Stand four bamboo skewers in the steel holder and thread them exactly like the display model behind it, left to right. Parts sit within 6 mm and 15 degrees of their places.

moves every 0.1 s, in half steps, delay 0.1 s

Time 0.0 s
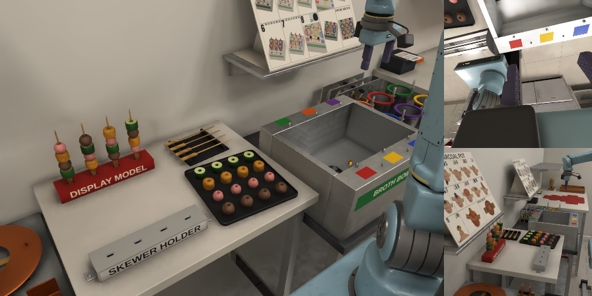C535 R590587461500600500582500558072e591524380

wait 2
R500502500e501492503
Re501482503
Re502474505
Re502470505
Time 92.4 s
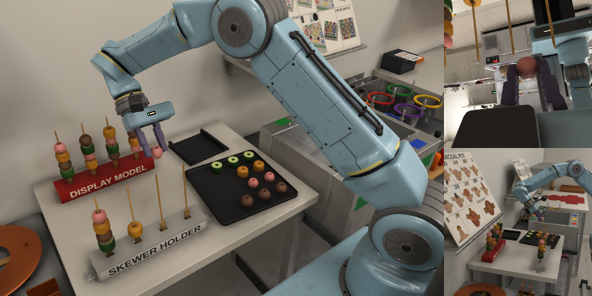C535 R465612402537577448582500558024e512541393

R471500457
R455502437
R449504427
R456506438
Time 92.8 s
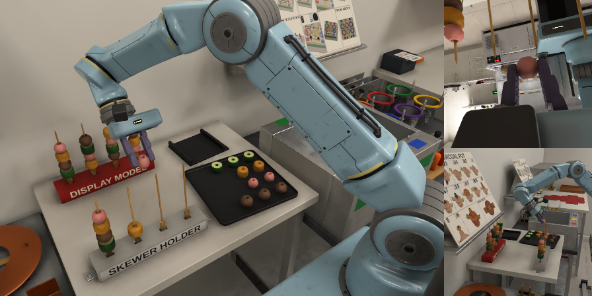C535 R458613392537577448581500558024e509542389

R471512457
R485522481
R495530493
R500538500
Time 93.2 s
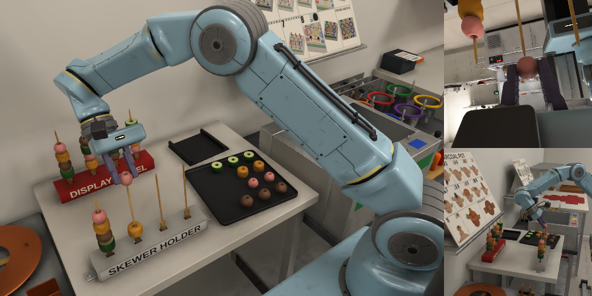C535 R452617384537577448581500558024e504545385

R499548502
R499566502
R500578500
R500582500
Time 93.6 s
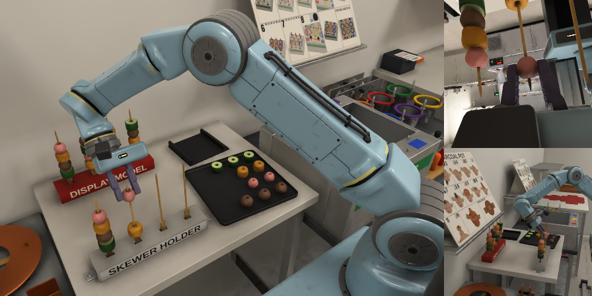C535 R452629384537577447581500558024e501549386

R499576502
R499560502
R498540499
R501520498
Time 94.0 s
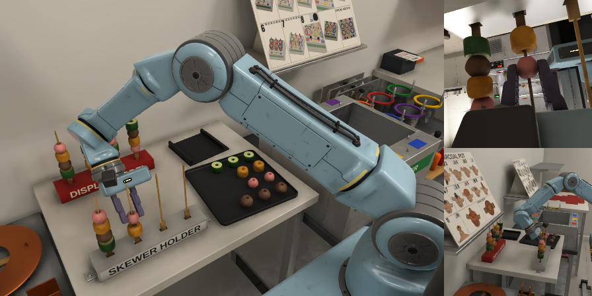C535 R452643384537577448581500558024e497557388

R500506500
hold
hold
R500500500500500500511
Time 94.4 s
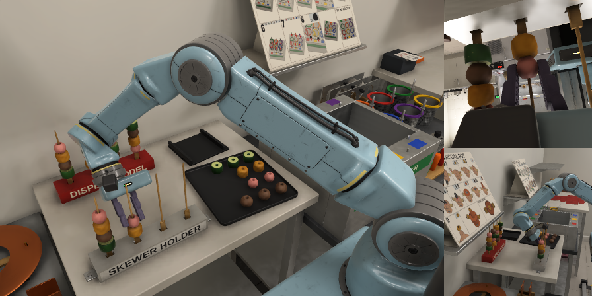C535 R452645384537577448581500558024e496558388

hold
hold
hold
R497500501
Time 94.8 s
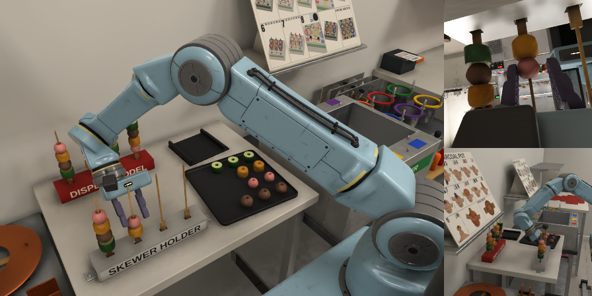C535 R452645384537577448582500558035e496558388

R486498513
R473498529
R470502547
R477504558
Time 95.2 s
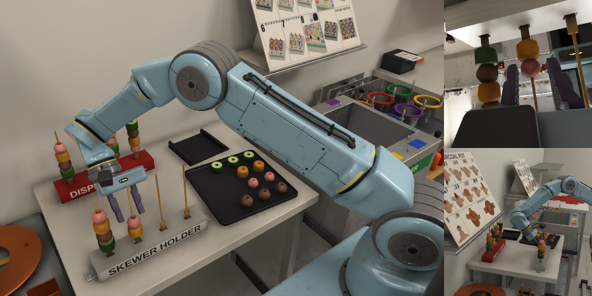C535 R447645390537577448581500558035e494564391

R505504557
R534506550
R563508552
R578508558
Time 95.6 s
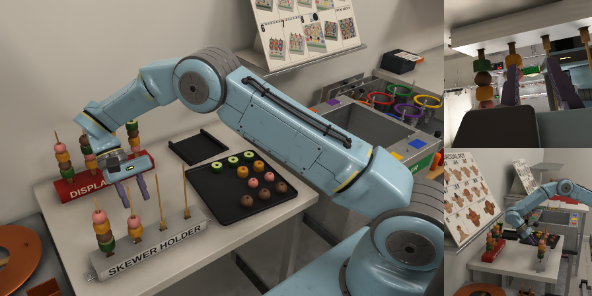C535 R453646402537577448581500558035e497564398

R582508563e534472530
R579510563500500500506
R574514570
R567512577
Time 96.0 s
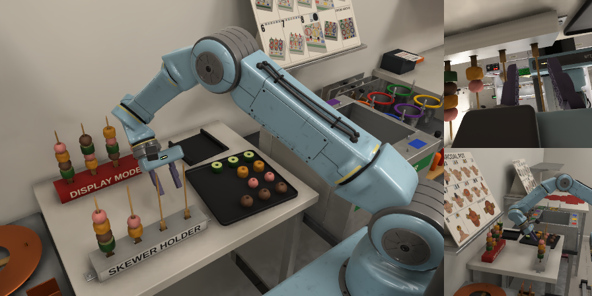C535 R470648416537577448582500558041e505560405

R560514583
R554516589
R548518592
R544518595
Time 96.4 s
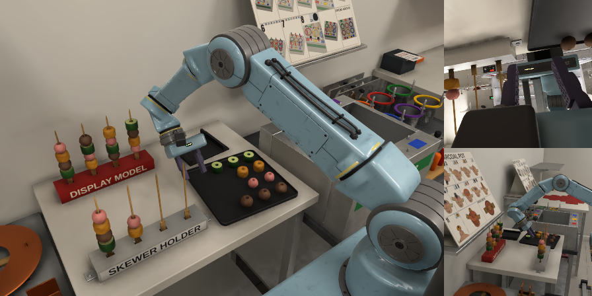C535 R481651433537577447582500558041e510562413

R541518593
R540518590
R532514574
R525510555
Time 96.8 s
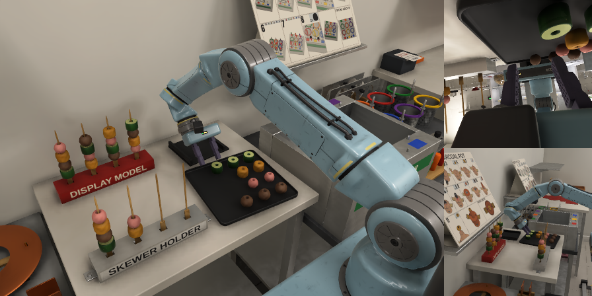C535 R491655454537577447581500558041e516575425

R513506530
hold
hold
hold
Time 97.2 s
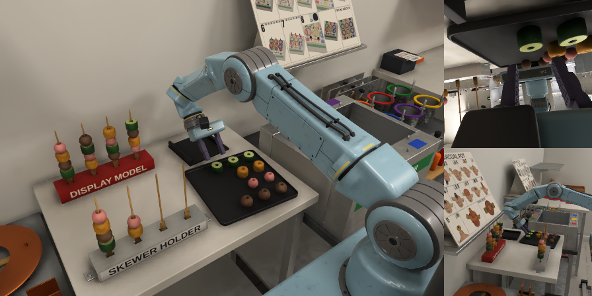C535 R493656458537577448581500558041e517577427

R504520493
R508540489
R509546491
R506538497
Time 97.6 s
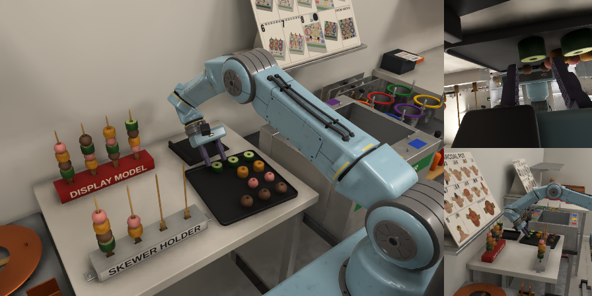C535 R494662456537577448581500558041e517579428

R503524499
hold
hold
R502498501500502500487
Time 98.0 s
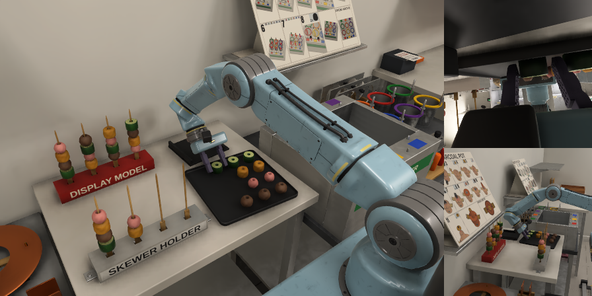C535 R494665456537577448581500558041e517581428

hold
R500500500500500500500
hold
R500500500500500500495
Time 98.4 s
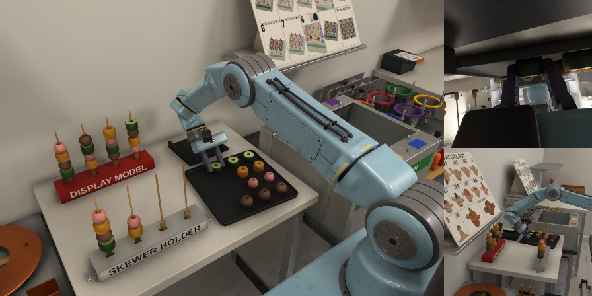C535 R494665456537577447582500558030e517581428

R500500500
hold
R500500500500500500507
hold
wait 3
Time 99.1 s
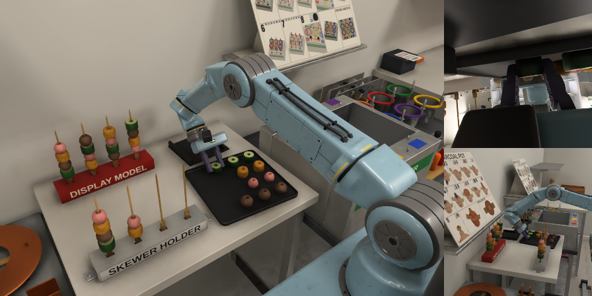C535 R494665456537577447582500558029e517581428

hold
hold
hold
R499476497
R497448494
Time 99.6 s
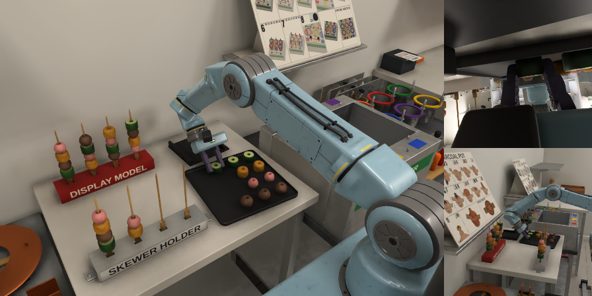C535 R494664456537576447582500557029e517580428

R487426477
R475420454
R463424434
R459434425
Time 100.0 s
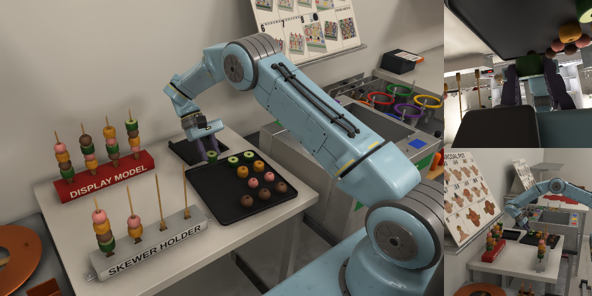C535 R489647447537577448582500557029e516566421

R454438421
R455438419
R455438419500498500500
R457440420
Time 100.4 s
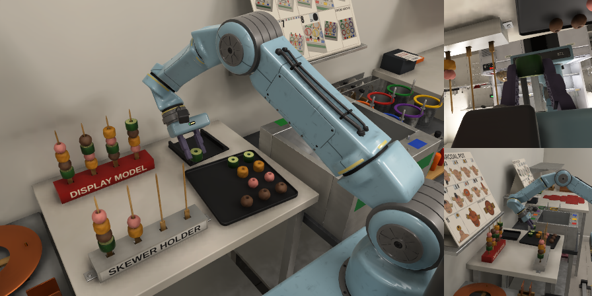C535 R481636432537577448582500557029e514556412

R455438419
R456438422
R456440422
R455442423498500499500
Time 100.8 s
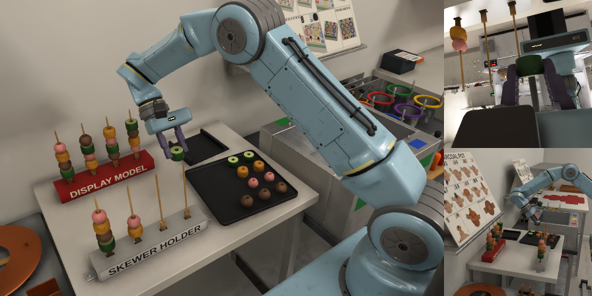C535 R470621412537577448582500558029e512544398

R464452437
R473464453
R487480474500500500500
hold
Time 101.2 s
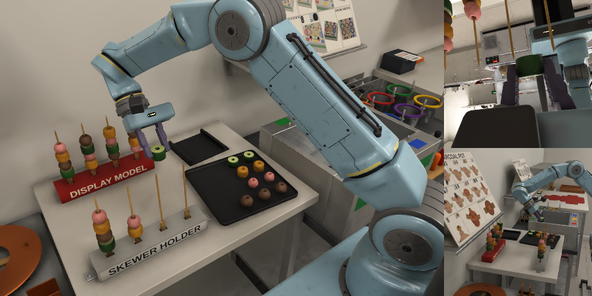C535 R464613402537577448581500558029e511541392

hold
hold
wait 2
R489500483
R474500463
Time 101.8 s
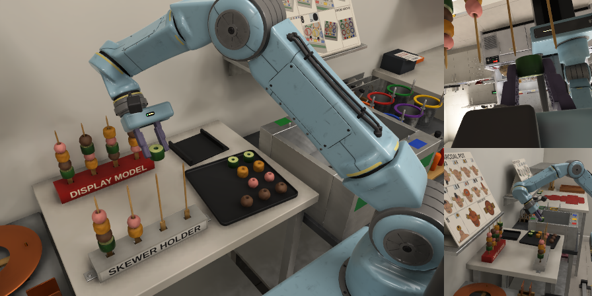C535 R464613402537577448582500558029e511541392

R460500440
R453502431
R457504436
R468506451
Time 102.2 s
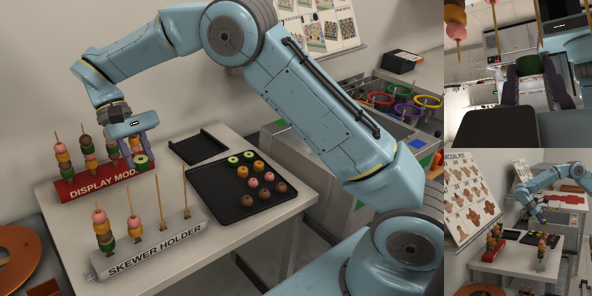C535 R455613389537577448581500558029e506543385

R481516472
R492526486
R497530496
R500532500
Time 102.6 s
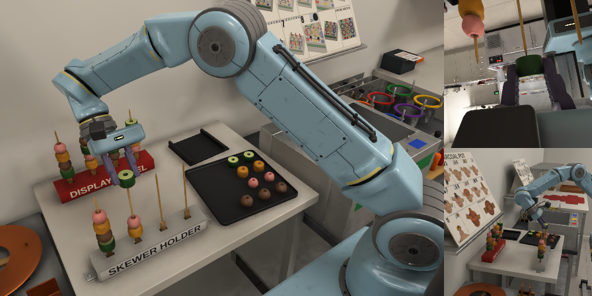C535 R452617383537577448582500558029e503545384

R499548502
R497564501
R497572501e475532500
R500570500
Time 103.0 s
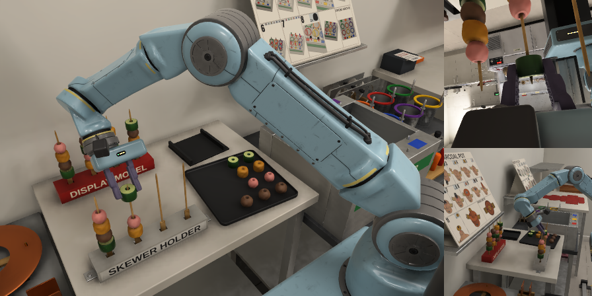C535 R451626383537577448581500558029e501549385

R500554500
R499534502
R500516500
hold
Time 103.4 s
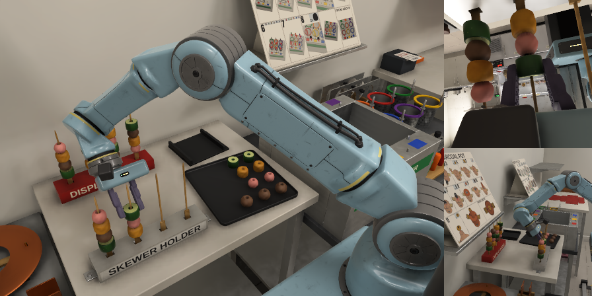C535 R451639383537577448581500558030e497555385

R500500500
hold
R500500500500500500511
hold
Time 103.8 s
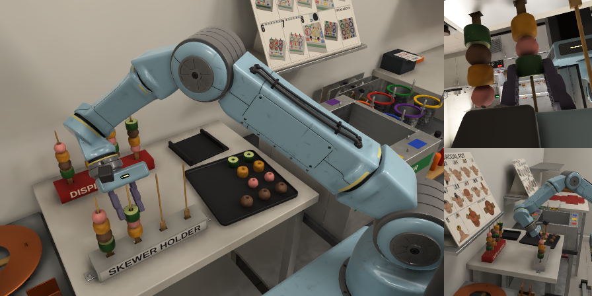C535 R451639383537577448581500558030e497555385

hold
hold
R498500504
R486498513
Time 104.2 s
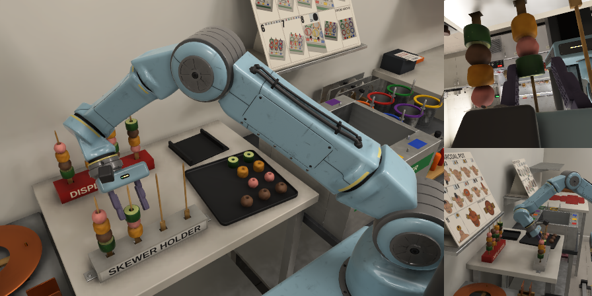C535 R451639383537577448581500558041e497555385

R474498527
R469502545
R476506557
R501508557
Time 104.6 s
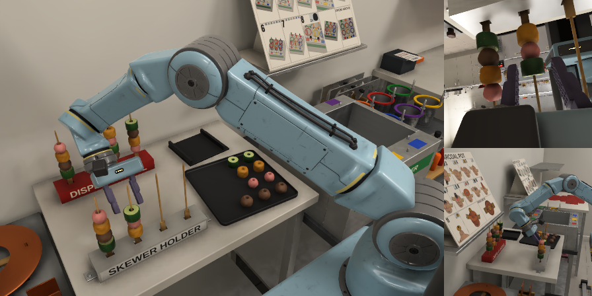C535 R446639391537577448581500558041e494563390

R531512551
R557514549
R573518553
R580518557
